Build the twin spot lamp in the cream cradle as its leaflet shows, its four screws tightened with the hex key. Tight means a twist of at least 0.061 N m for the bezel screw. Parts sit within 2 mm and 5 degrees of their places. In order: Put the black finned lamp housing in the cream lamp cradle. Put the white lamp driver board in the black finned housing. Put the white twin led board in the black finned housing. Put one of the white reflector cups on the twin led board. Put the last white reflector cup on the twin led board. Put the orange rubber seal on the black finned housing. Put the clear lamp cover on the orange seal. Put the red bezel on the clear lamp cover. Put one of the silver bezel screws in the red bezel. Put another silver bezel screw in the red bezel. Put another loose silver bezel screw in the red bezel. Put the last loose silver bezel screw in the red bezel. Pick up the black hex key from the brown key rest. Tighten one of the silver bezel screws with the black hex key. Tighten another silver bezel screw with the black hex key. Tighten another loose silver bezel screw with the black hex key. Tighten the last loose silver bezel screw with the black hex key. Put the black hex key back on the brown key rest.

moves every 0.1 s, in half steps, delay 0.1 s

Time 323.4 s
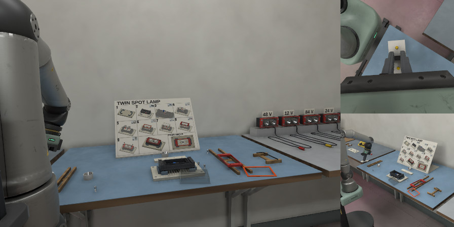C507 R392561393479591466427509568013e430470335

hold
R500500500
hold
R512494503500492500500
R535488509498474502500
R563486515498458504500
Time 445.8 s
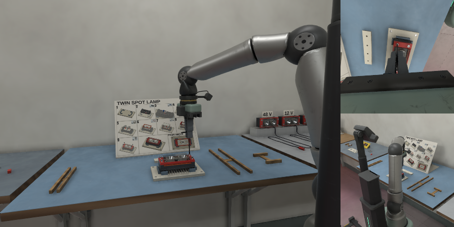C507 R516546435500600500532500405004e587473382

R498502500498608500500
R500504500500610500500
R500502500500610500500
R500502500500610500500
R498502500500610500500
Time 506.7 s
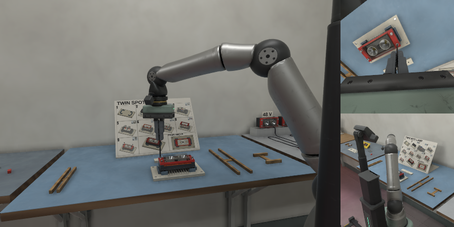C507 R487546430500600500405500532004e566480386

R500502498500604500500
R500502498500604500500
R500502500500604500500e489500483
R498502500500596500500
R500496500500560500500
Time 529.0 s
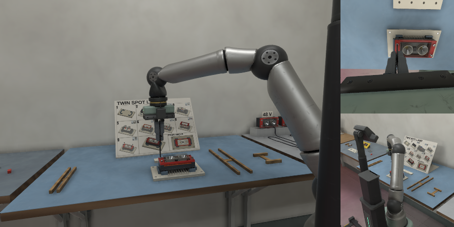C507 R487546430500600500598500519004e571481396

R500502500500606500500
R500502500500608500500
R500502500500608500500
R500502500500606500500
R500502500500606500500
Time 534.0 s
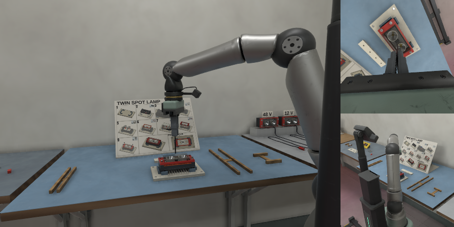C507 R503542428500600500476500403004e579475381

R524500496500396500500
R524498498500398500500
R524500498500398500500
R526500498500396500500
R526500496500396500500
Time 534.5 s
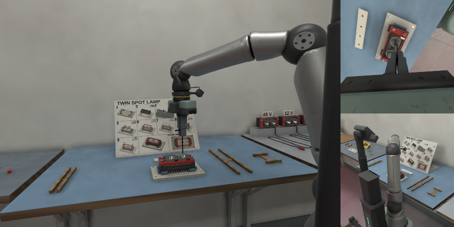C507 R509542428500600500568500426004e584473379

R524500496500398500500
R524500496500398500500
R526498498500396500500
R524500498500404500500
R514500499500440500500
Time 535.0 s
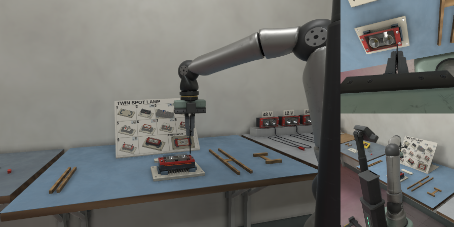C507 R516542427500600500599500515004e589472376

hold
hold
hold
R500510500
R500518500
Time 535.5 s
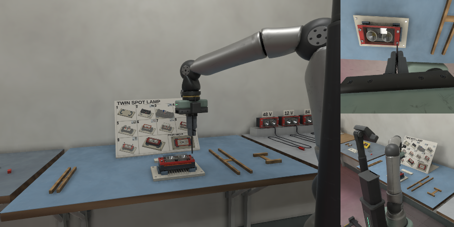C507 R517542427500600500595500532004e590472375

R500520500
R500516500500498500500
hold
R500504500
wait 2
R500502500500546500500
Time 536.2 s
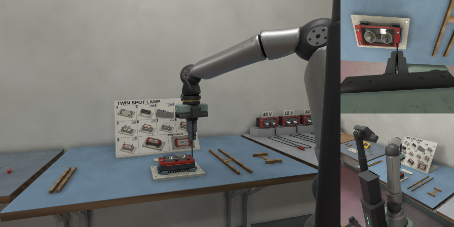C507 R517546426500600500595500533004e590472375

R500502500500590500500
R500502500500606500500
R500502500500606500500
R498502500500606500500
R498502500500608498500
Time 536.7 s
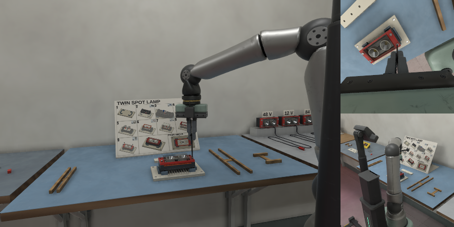C507 R517546426500600500592500461004e590472375

R500502500500608500500
R500502500500606500500
R500502500500606500500
R498502500500606500500
R500502500500606500500
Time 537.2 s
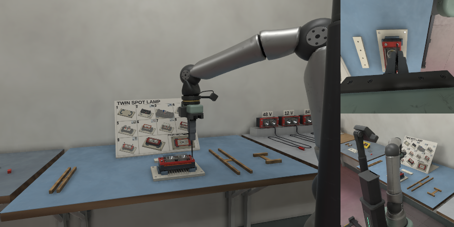C507 R517546426500600500515500401004e590472375

R500502500500606500500
R500502500500606500500
R498502500500606500500
R498502500500606500500
R500502502500606502500
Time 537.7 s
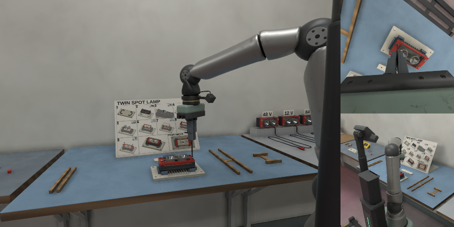C507 R517546426501600500424500435004e590472375

R500502502500606502500
R500502500502606500500
R500502500502606500500
R500502500500604500500
R500502502500606500500
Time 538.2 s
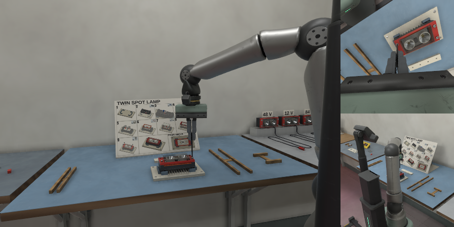C507 R517546426500600500405500530004e590472374

R500502500500606500500
R500502500500604500500
R500502500502606500500
R500502500502606500500
R500502500500598500500
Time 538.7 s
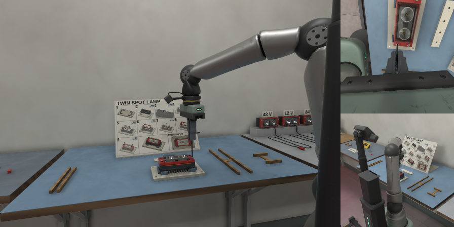C507 R517546426500600500475500597004e590472374

R500496502500560500500
R500490500500514500500
R500490500500458500500
R500494500500412500500
R500498500500394500500
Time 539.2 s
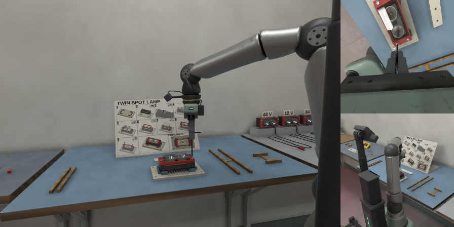C507 R517545426500600500507500600004e590472374

R500500500500394500500
R500500500500394500500
R500500500500392500500
R500500500500392500500
R500500500500392500500
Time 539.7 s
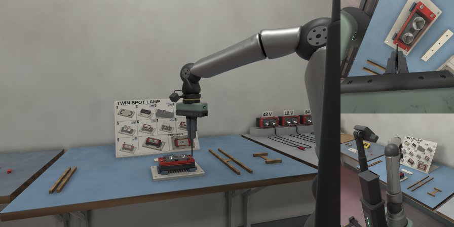C507 R517544426500600500419500558004e590472374

R500500500500392500500
R500500500500392498500
R500500500500394498500
R500502500500392500500
R500500500500392500500
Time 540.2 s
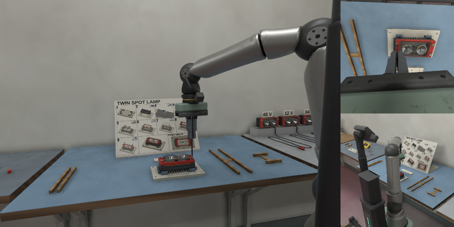C507 R517544426500600500408500460004e590472375

R500500500500392500500
R500500500500394500500
R500500500500392500500
R500500500500392500500
R500500500500392500500
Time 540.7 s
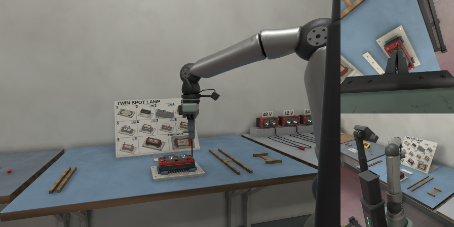C507 R517544426500600500487500401004e590472375

R500500500500392500500
R500500500500392500500
R500500500500394500500
R500500500500392500500
R500500500500392500500
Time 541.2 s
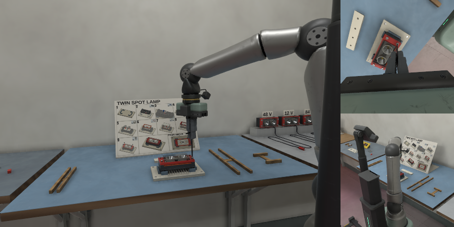C507 R517544427500600500578500437004e590472375

R500500500500392500500
R500500500500392500500
R500502500500400500500
R500506500500438500500
R500512500
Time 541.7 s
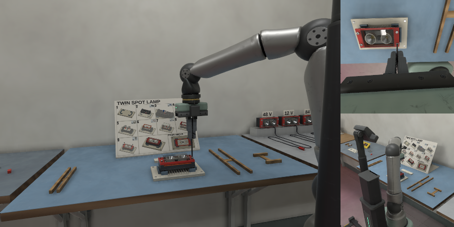C507 R517545426500600500594500533004e590472375

hold
R500504500500500500500
hold
hold
R500502500500546500500
R500502500500592500500
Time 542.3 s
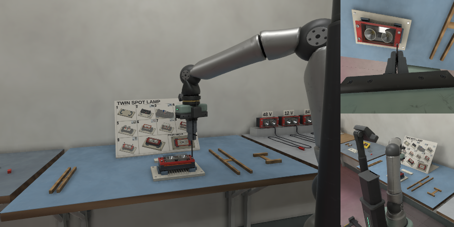C507 R517546426500600500591500542004e590472375

R500502500500606500500
R500502500500608500500
R500502500500610500500
R500502500500610500500
R500502500500608500500
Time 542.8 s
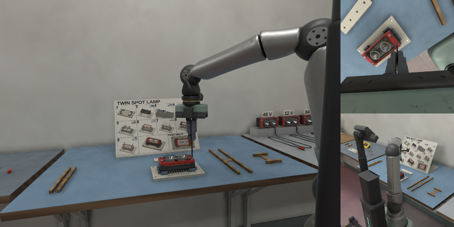C507 R517546426500600500587500450004e590472375

R500502500500608500500
R500502500500610500500
R500502500500610500500
R500502502500610500500
R500502502500610500500
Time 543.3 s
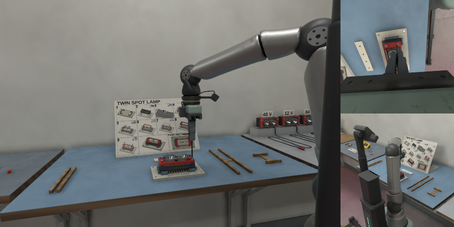C507 R517546426500600500503500400004e590472375

R500502500500610500500
R500502500500608500500
R500502500500608500500
R500502500500610500500
R500502500500610500500
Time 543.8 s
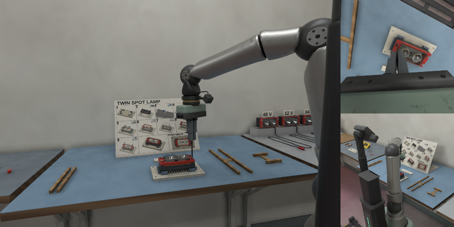C507 R517546426500600500416500446004e590472375

R500502500500610500500
R500502502500608500500
R500502502500608500500
R500502500500610500500
R500502500502610500500
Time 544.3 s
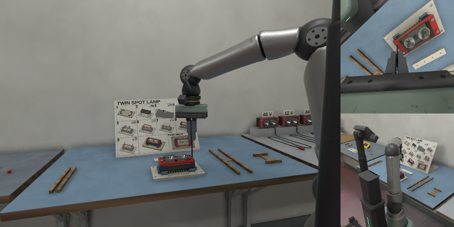C507 R517546426500600500410500544004e590472375

R500502500502610500500
R500502502500610500500
R500502502500608500500
R500502500500602500500
R500496500502564500500
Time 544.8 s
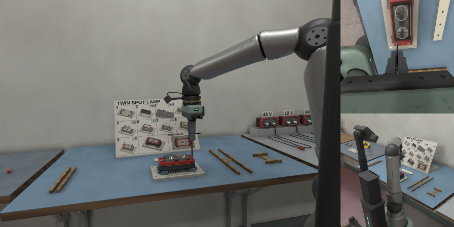C507 R517546426500600500492500600004e590472374

R500490500500514500500
R500490500500458500500
R500494502500414500500
R500498500500396500500
R500502500500394500500
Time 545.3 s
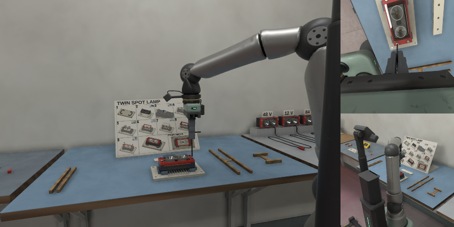C507 R517545427500600500485500599004e590472374

R500500500500394500500
R500500500500392500500
R500500500500392500500
R500500500500392500500
R500500500500392500500
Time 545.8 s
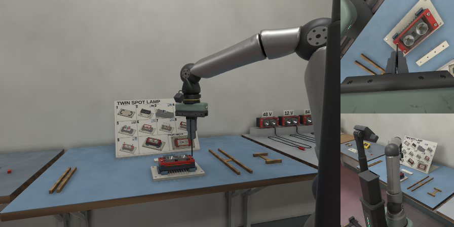C507 R517545427500600500408500539004e590472374

R500500500500394500500
R500500500500392500500
R500500500500392500500
R500500500500392500500
R500500500500392500500
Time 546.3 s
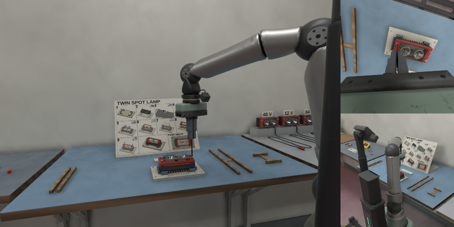C507 R517545427500600500419499441004e590472375

R500500500502392500500
R500500500502392500500
R500500500500394498500
R500500500500394498500
R500500500500392500500
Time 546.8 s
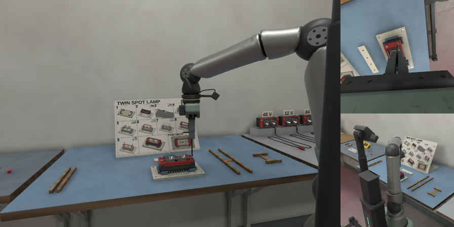C507 R517545427500600500509500400004e590472375

R500500500500392500500
R500500500500392500500
R500500498500392500500
R500500500500394500500
R500500500500392500500
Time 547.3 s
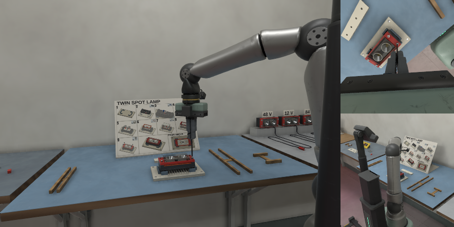C507 R517545426500600500590500457004e590472375

R500500500500392500500
R500502500500400500500
R500508500500438500500
R500512500
R500508500500496500500
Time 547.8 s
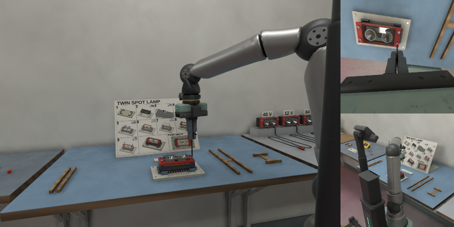C507 R517545426500600501591500542004e591472376

hold
hold
R500502500500548500500
R500502502500592500500
R500502500500608500500
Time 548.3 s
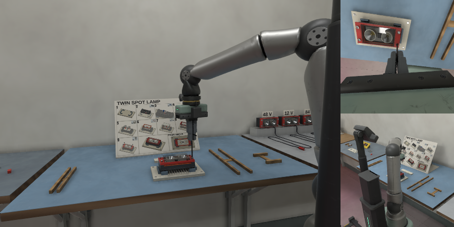C507 R517546426500600500595500530004e591472376

R500502500500610500500
R500502500500610500500
R500502500500610500500
R500502500500610500500
R500502500500610500500
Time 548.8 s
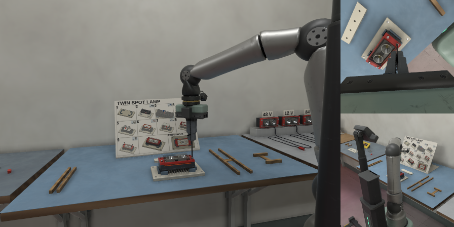C507 R517546426500600500576500434004e590472375

R500502502500610500500
R500502500500610500500
R500502500500608500500
R500502500500610500500
R500502502500610500500
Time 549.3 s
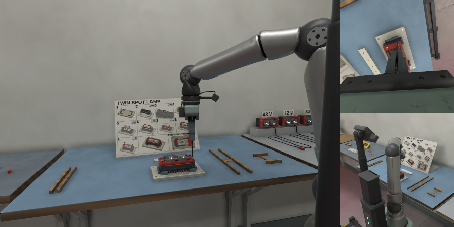C507 R517546426500600500483500401004e590472375

R500502500500610500500
R500502500500610500500
R500502500500610502500
R500502502500608500500
R498502502500608500500
